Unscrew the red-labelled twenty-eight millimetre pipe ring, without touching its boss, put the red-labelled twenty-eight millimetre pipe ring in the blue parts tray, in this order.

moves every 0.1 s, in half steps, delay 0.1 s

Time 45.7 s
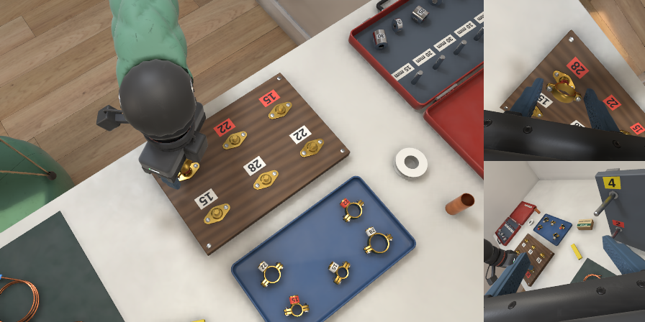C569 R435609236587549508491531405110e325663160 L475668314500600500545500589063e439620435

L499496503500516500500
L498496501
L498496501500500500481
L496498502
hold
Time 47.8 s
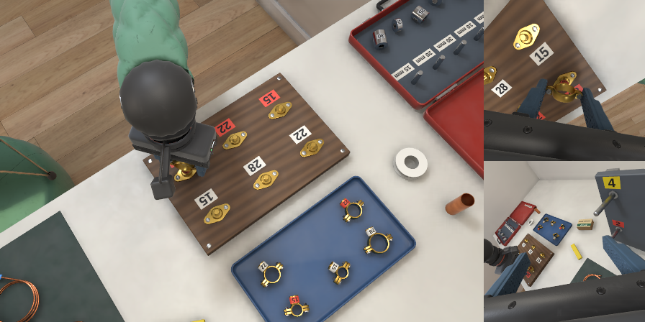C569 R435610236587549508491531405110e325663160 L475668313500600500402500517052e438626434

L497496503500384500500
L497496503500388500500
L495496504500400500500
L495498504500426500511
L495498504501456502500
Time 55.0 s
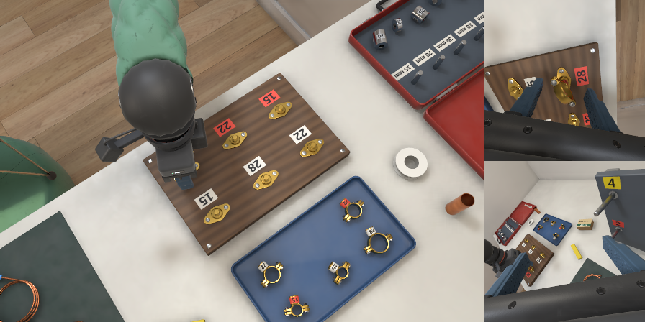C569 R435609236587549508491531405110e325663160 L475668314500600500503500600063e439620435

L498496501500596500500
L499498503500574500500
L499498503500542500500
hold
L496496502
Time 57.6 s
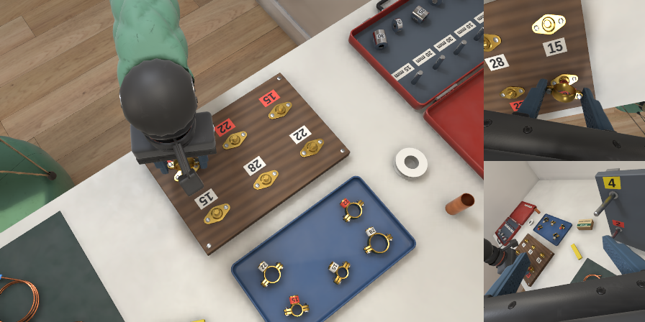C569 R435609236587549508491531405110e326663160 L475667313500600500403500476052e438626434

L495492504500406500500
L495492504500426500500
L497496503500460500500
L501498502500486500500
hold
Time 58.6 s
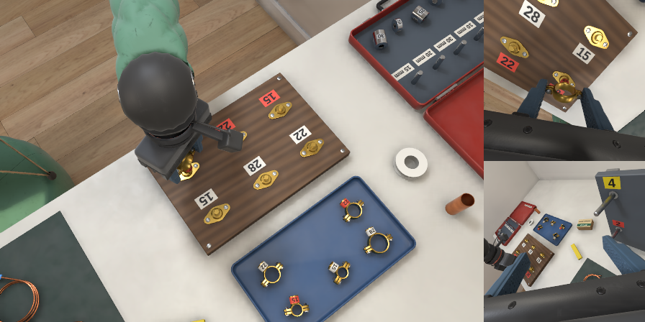C569 R435609236587549508491531405110e325663160 L477663313502600499447500415052e438628433

L592460450477498462500
L602472443476498460500
L607488439476498460500
L606496442479498461500
L606506442479498461500
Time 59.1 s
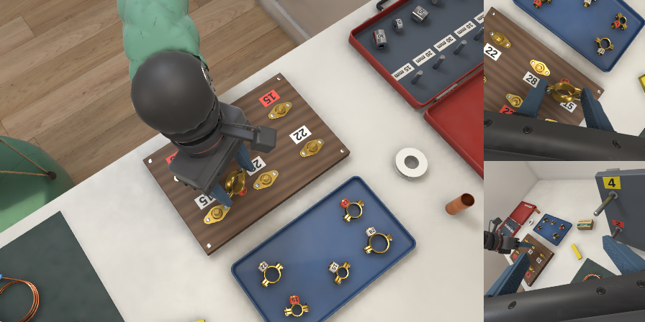C569 R435609236587549508491531405110e325663160 L500656300532593482449501414052e440626427

L604512443477498462500
L595524448475498461500
L584534453474498459500
L557540469478498464500
L528536484485498474500
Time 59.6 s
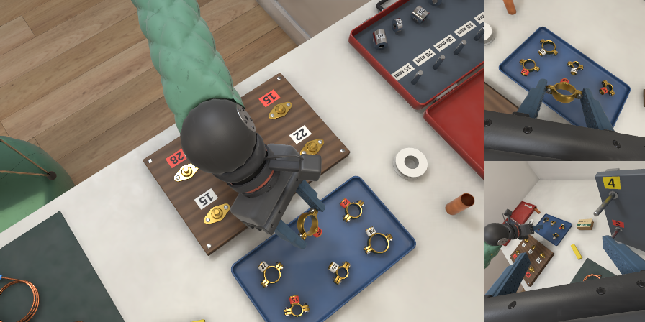C569 R435610236587549508491531405110e325663160 L526661285560572466451500413052e439635418

L510522493491500484500
hold
L498496501499500498500
hold
L499502503
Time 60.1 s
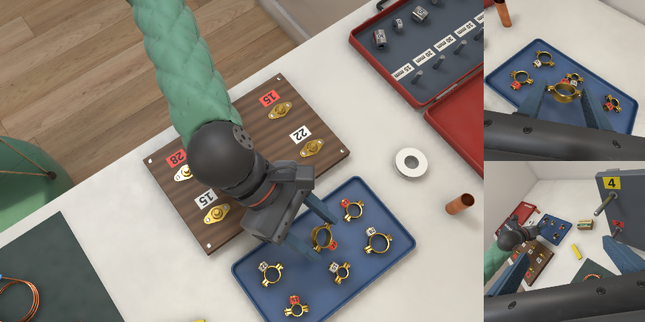C569 R435609236587549508491531405110e325663160 L530667283569561461451500413052e438642418

L501514502
L501528502
L501536502
L499534503
L498524501500498500500e498512486
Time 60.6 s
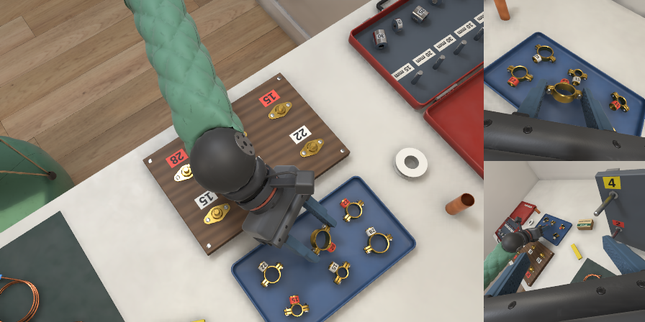C569 R435609236587549508491531405110e325663160 L530672283569562462451500413052e437645417

L498514501
hold
hold
hold
L499496503500500500500
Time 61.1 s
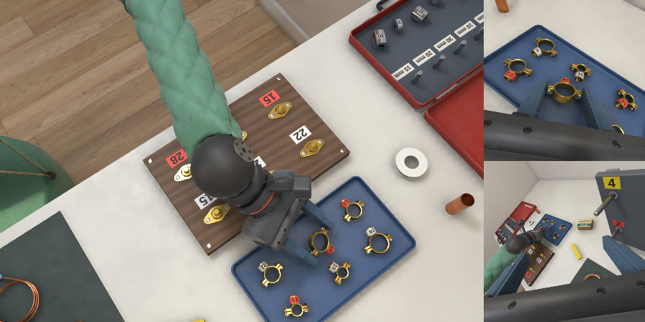C569 R435609236587549508491531405110e325663160 L530676282569561462452500412052e437646417

hold
hold
hold
L496496502500500500511
hold
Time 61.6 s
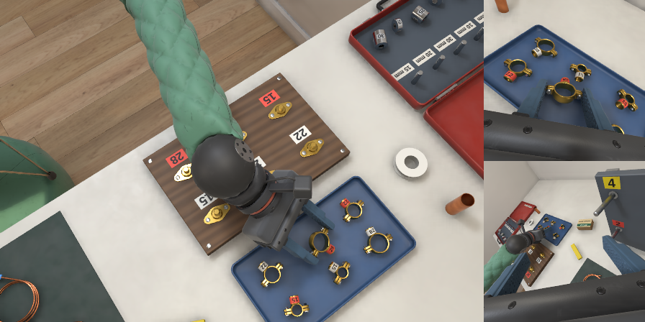C569 R435609236587549508491531405110e325663160 L530676282569561462452500412052e437646417

hold
hold
hold
L495486504
L490468507
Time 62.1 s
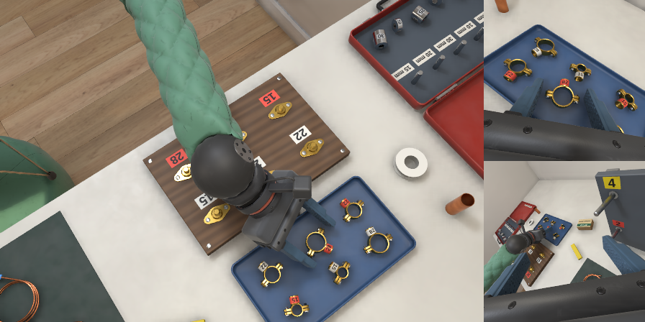C569 R435609236587549508491531405110e325663160 L530675283569562462452500412063e437646418

L481444512
L474424515
L467412519
L461414521500500500540e507460521
L461424521500500500540
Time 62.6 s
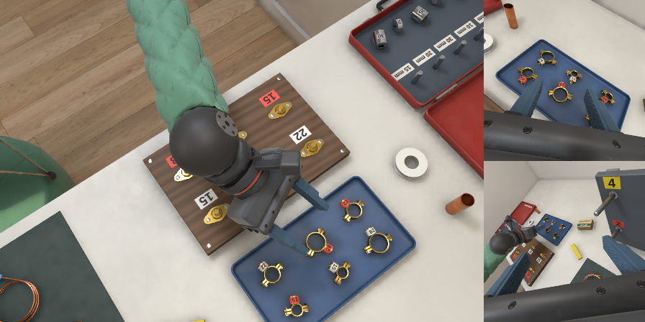C569 R435609236587549508491531405110e325663160 L524660286569561462452500412063e438640422

L466430521500500500540
L476456515501500502522
hold
hold
hold
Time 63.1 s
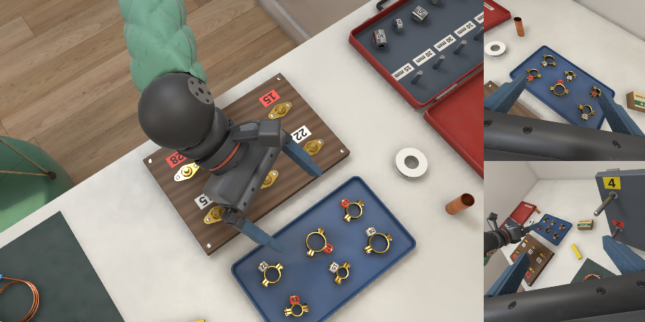C569 R435609236587549508491531405110e325663160 L518648289569562462452500412110e438634427

hold
hold
hold
hold
hold
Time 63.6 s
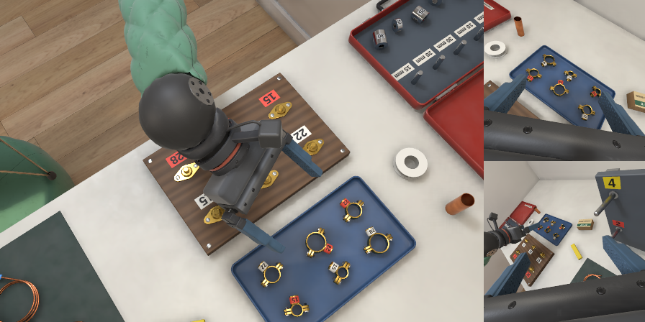C569 R435609236587549508491531405110e325663160 L518648289569562462452500412110e438634428

hold
hold
hold
hold
hold
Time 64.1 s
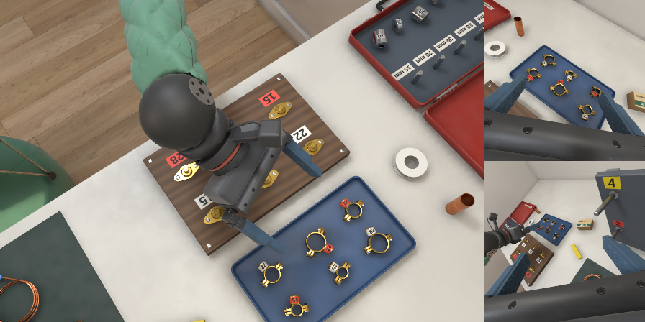C569 R435609236587549508491531405110e325663160 L519648289569562462452500412110e438634428

done
